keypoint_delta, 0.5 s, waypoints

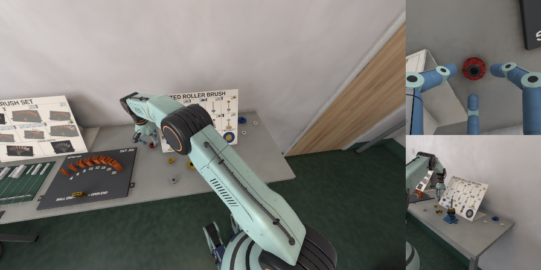R -284 593 455, 1 100 0, -74 1 67, 55, tips 0 -35 147, 30 18 146, -31 18 146. Base. Camera 634, 0 77 64, 100 0 0

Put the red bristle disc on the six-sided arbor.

R499524496502499498495499504i500500500m500500500 B500500500
